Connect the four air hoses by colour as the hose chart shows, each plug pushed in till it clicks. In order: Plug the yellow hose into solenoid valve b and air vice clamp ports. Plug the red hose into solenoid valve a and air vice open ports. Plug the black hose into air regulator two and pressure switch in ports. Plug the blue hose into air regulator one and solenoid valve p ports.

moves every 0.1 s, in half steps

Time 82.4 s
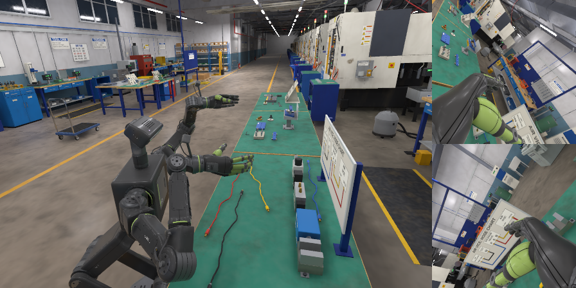C521 R513593457566493575575518436096t515488623i521606624m504606625r487607622l472604602e464645384 L519571580594504466466497406096t515512623i521394624m504394625r487393622l472396602e447620624

R498498500 L498498500
Lm500502500
Li498500500m500519499r500511501l500502501
Li496500500m500544485r500542494l502524507
Li495500500m502555462r502563467l506554496
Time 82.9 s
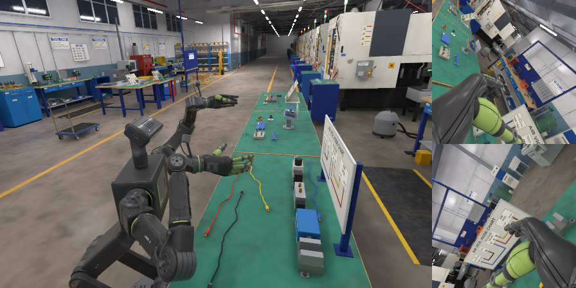C521 R513593457566494575575518436096t515488623i521606624m504606625r487607622l472604602e464645384 L519571580594504466466497406086t515512623i518395624m504428617r487423620l473411608e447620624

Lm502540456r503550448l507561468
Li498500500l505538455
Ll501511465
Lm500501494l500500486
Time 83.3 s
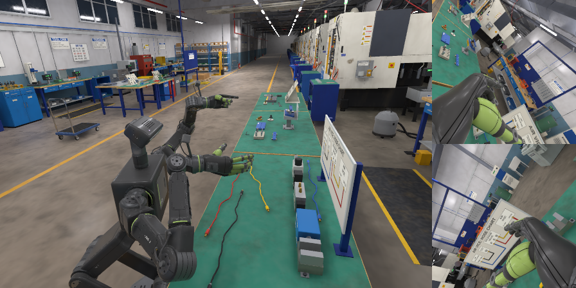C521 R513593457566493575575518436096t515488623i521606624m504606625r487607622l472604602e464645384 L519571580594504466466497406072t515512623i515395624m506457579r490460571l478462564e447620624

Lm500500495r500500495l501500495
Rm500498500 Ll501499497
Ri498500500m500481499r500489501l500498501 Lr500500498l501500498
Ri496500500m500456485r500458494l502476507 Lr500500499l500499499
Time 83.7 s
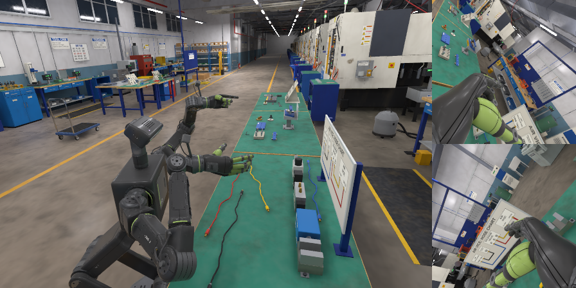C521 R513593457566493575575518436096t515488623i520606624m504594625r487599622l472602603e464645384 L519571580594504466466497406072t515512623i515395624m506457574r490460567l479462560e447620624

Ri495500500m502445462r502437467l506446496
Rm502459456r503450448l507439468
Ri498500500m502483469l505462455
Rl501489465
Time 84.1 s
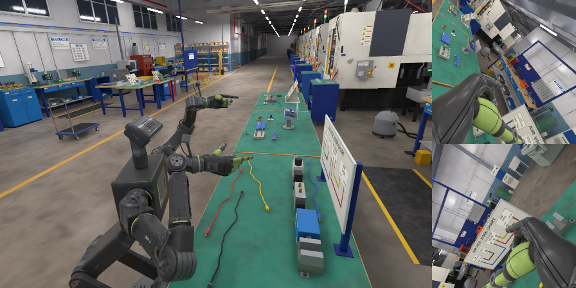C521 R513593457566494575575518436071t515488623i516605624m506544579r490540572l479537570e464645384 L519571580594504466466497406072t515512623i515395624m506457574r490460566l479461560e447620624

Rm500499494l500500486
Rm500500496r500501495l501500495
R500494498l501501497 L498492498
R500480498l500501497e500482500 L498478498e502482500
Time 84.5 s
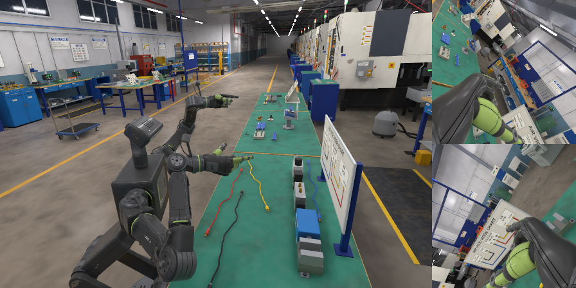C521 R513592457566494575575518436072t515488623i515605624m506544575r490541567l479538561e464644384 L519570580594504466466497406072t515512623i515394624m506457574r490460566l479461560e447620624

R498462498r500500499l500501499e500464500 L498464498e500464500
R498452500e500454500 L500454500e498456500
R498456500e502458502 L500454500e500458498
R498462500e500464500 L498462498e502464500
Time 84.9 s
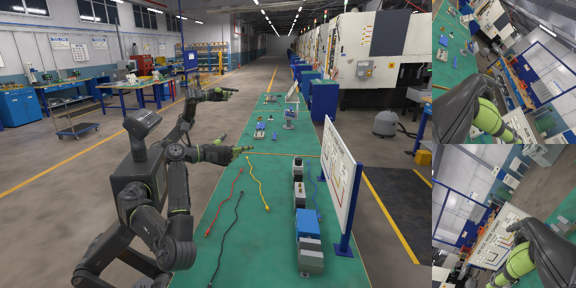C521 R513583457566494575575518436072t515488623i515605624m506544575r490540566l479539560e464636384 L520560580594504466466497406072t515512623i515394624m506457574r490460566l479461560e447611624

R498474498e495474497 L496474499e499472504
L498490500
hold
hold
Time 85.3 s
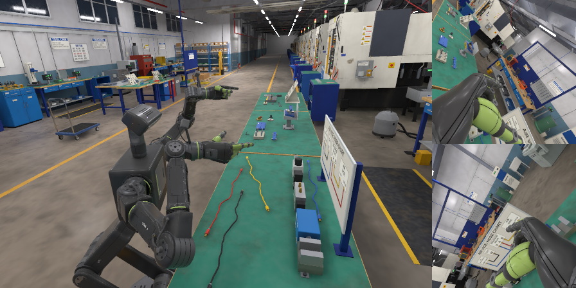C521 R513581457566494575575518436072t515488623i515605624m506544575r490540566l479539560e464632384 L520558580594504466466497406072t515512623i515394624m506457574r490460566l479461560e447608624

hold
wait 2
L499500496500502500500
L502506489498506502500
L507514482499512506500
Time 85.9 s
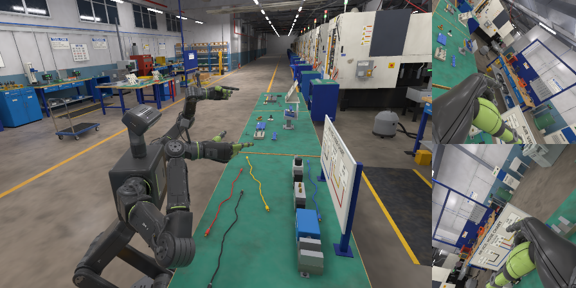C521 R513581457566494575575518436072t515488623i515605624m506544575r490540566l479539560e464632384 L520560579593505463463495407072t515512623i515394624m506457574r490460566l479461560e447608624

L512520475498516509500
L515528469496520509500
L515534461494526511500
L512540455492530514500
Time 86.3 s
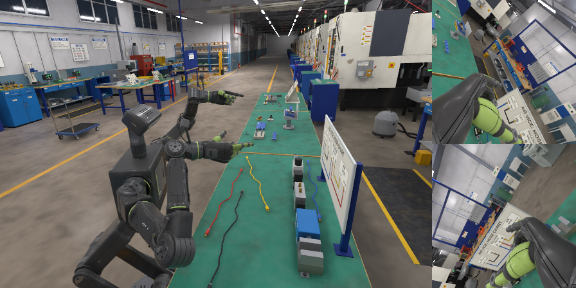C521 R513581457566494575575518436072t515488623i515605624m506544575r490540566l479539560e464632384 L523567570584510447448488415072t515512623i515394624m506457574r490460566l479461560e448610625

L509542448490534514500
L506544442486538515500
L500546437481540518500
L492546434477542519500
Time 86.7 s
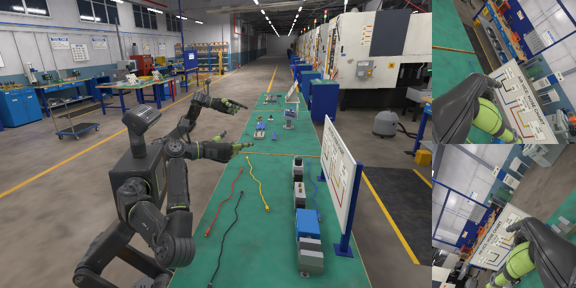C521 R513581457566494575575518436072t515488623i515605624m506544575r490540566l479539560e464632384 L524578556564512424429471436072t515512623i515394624m506457574r490460566l479461560e448615626

L483540432473544519500
L477532433467546520500
L470522436459546520500
L463512444451544521500
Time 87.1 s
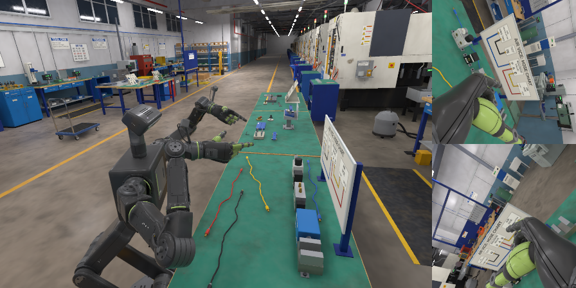C521 R513581457566494575575518436072t515488623i515605624m506544575r490540566l479539560e464632384 L518584541534494406420446474072t515512623i515394624m506457574r490460566l479461560e448621627

L458498451446542524500
L458482461442540527500
L461468477436536530500
L466458492431532533500e487524506
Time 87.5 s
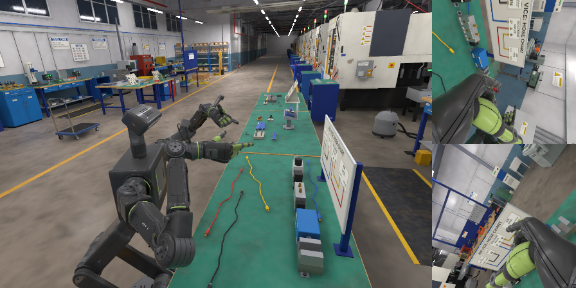C521 R513581457566494575575518436072t515488623i515605624m506544575r490540566l479539560e464632384 L508578534513455412433430525072t515512623i515394624m506457574r490460566l479461560e447628628

L475450507427528536500e489522506
L486446521424526541500e491524504
L499446537423522545500e491524504
L513454550423518547500e491524504
